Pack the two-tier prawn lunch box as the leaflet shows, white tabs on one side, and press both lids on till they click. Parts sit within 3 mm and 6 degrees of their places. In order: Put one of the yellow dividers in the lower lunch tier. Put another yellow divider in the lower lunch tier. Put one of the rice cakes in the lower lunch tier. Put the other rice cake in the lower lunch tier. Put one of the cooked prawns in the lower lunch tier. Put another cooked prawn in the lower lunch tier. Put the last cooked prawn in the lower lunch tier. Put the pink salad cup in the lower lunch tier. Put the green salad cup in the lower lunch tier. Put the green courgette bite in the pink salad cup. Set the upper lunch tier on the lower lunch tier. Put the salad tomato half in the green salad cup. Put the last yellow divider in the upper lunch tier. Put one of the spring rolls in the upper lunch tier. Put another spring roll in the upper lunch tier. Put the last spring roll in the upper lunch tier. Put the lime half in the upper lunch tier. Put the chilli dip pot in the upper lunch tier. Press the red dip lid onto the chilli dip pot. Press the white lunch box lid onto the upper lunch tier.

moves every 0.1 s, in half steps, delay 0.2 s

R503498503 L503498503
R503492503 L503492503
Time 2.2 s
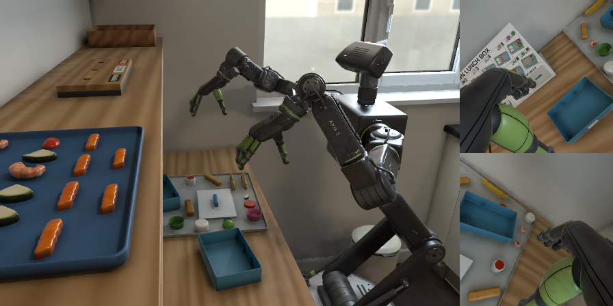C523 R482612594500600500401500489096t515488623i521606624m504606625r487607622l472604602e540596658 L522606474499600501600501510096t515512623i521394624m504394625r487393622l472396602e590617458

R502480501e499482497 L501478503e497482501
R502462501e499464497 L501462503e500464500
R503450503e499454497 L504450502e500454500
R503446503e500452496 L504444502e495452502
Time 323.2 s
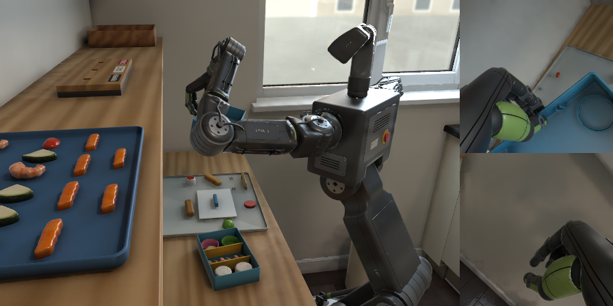C523 R585670665500600500457500590002t515535624i516559625m507544574r490541566l479539559e669604659 L478594539500600500597500475000t516459624i520446626m505447624r488449621l472449609e493587467

B507493563
B508492568
B508491572
B508491576
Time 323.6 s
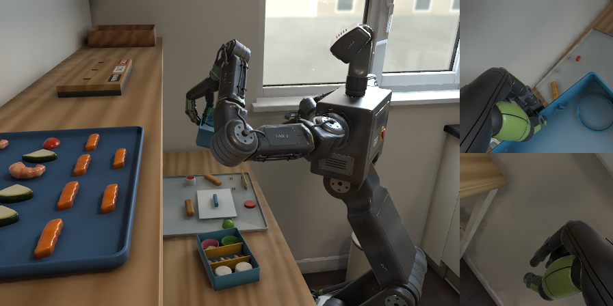C523 R561670663500600500441500580002t515535624i516559625m507544574r490541566l479539559e645604674 L480594519500600500600500494000t516459624i520446626m505447624r488449621l472449609e509587452

B508491579
R502498498 B509491581
B509491581
B509491582
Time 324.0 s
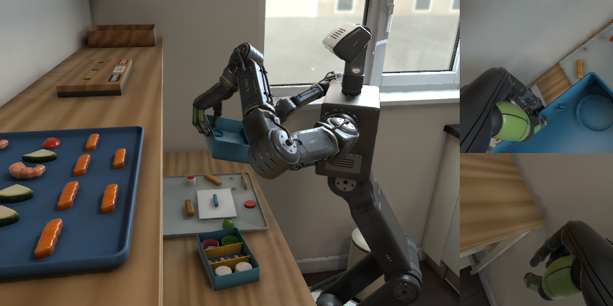C523 R533670655500600500423500564002t515535624i516559625m507544574r490541566l479539559e611604685 L489594495500600500598500518000t516459624i520446626m505447624r488449621l472449609e532587437

B509490582
B509490581
B508491579
B508491576
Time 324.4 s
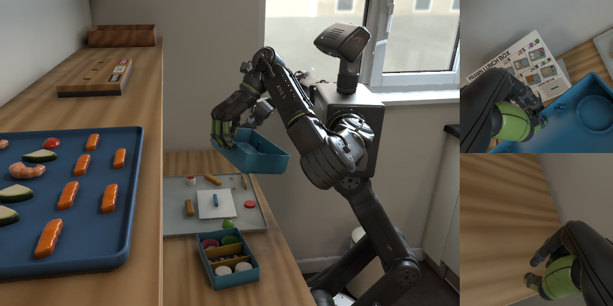C523 R509670641500600500411500546002t515535624i516559625m507544574r490541566l479539559e584604688 L501595476500600500592500539000t516459624i520446626m505447624r488449621l472449609e552587429

B508491573
B508492569
B507493564
B506493559
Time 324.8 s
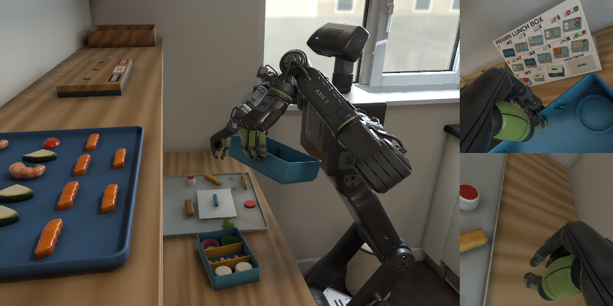C523 R486670619500600500402500521002t515535624i516559625m507544574r490541566l479539559e542604682 L520594458500600500579500561000t516459624i520446626m505447624r488449621l472449609e585587426

B506494553
B505495546
B504495539
B503496532
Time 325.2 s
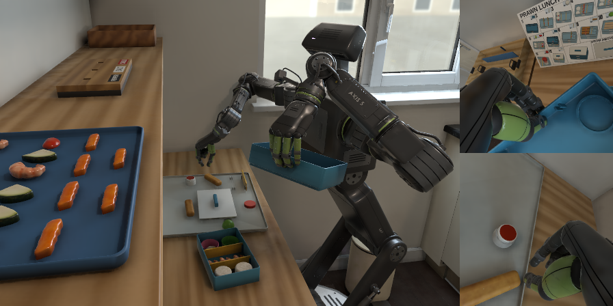C523 R475670604500600500400500507002t515535624i516559625m507544574r490541566l479539559e524604676 L533594449500600500569500572000t516459624i520446626m505447624r488449621l472449609e600587427

B502497525
B502498517
B501499509
hold
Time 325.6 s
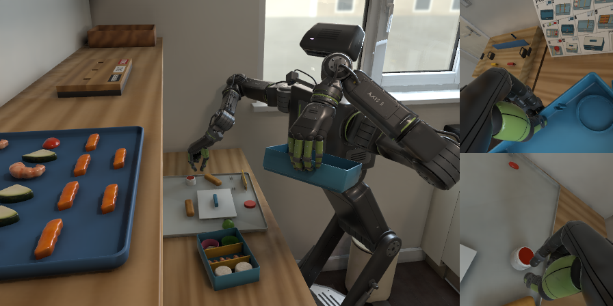C523 R470670594500600500400500497002t515535624i516559625m507544574r490541566l479539559e509604669 L542594445500600500562500578000t516459624i520446626m505447624r488449621l472449609e613587430

hold
hold
Rt500499501i500502501
Rt500489502i499513502
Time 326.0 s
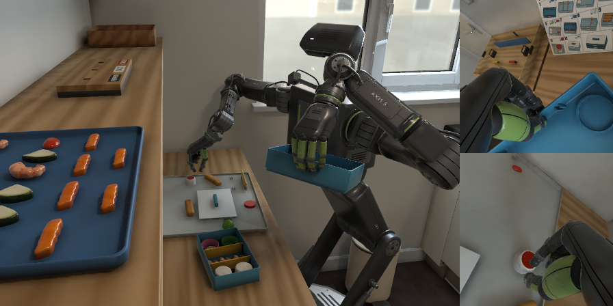C523 R469670593500600500400500497002t515535624i516559625m507544574r490541566l479539559e508604668 L542594445500600500562500579000t516459624i520446626m505447624r488449621l472449609e614587430

Rt500473503i499530502
Rt500461499i499539498
Rt500465496i500532495 Li499522489
Ri501517496
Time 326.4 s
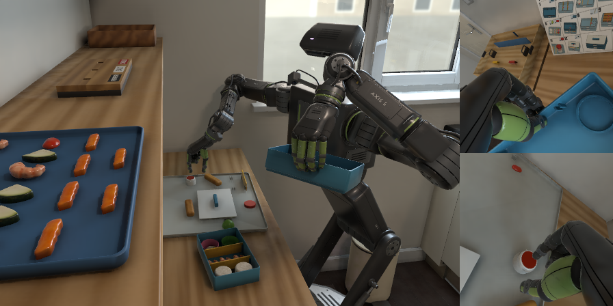C523 R469670593500600500400500497031t515516628i514581628m507544574r490541566l479539559e508604668 L542594445500600500562500579000t516459624i520446626m505447624r488449621l472449609e613587430

hold
hold
hold
R477498489500498500500t500515501i500489502
